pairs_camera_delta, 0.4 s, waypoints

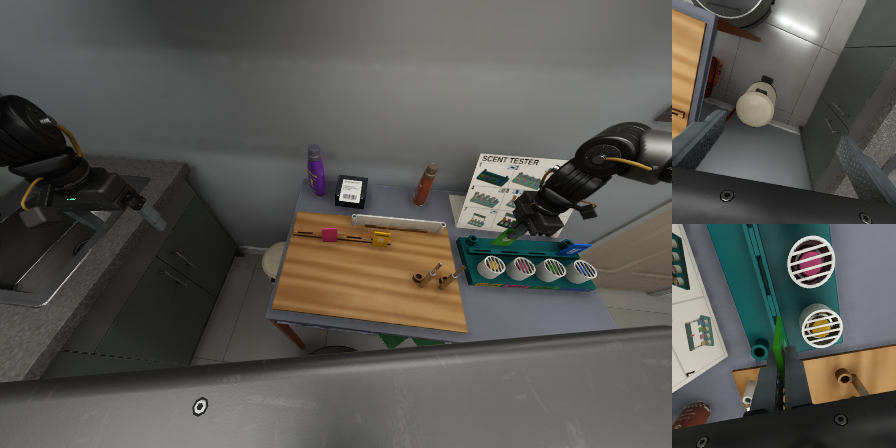R 506 28 643, 0 58 82, -7 81 -58, 4. L -421 2 457, 0 57 82, -100 2 -2, 110. Base. Camera 712, 0 -57 -82

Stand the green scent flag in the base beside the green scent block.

R: position x=+147 y=+12 z=+21 rotation rx=+0.3 ry=-0.1 rz=-0.5 grip=-4 | L: position x=+0 y=+0 z=+0 | base forward=+0 left=+0 turn_left=+0.0
